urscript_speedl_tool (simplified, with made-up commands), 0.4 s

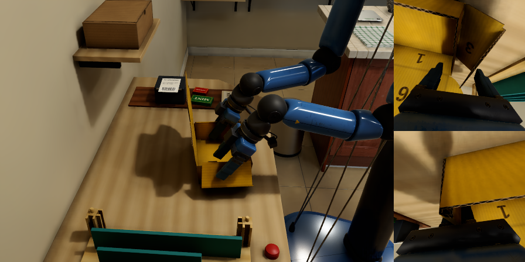R 55 727 1027, -53 85 -2, 5 1 -100, 14. L 66 663 783, -55 83 1, 5 5 -100, 75. Base. Camera 755, 0 57 82, 100 0 0

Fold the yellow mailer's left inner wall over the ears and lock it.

right: speedl(in_tool([0.000, 0.000, 0.000, 0.00, 0.00, 0.00]), a=5)
right: rq_move(223)
left: speedl(in_tool([0.007, 0.025, 0.011, 0.20, -0.01, -0.13]), a=5)
left: rq_move(50)
set_base([-0.001, 0.000, 0.002])
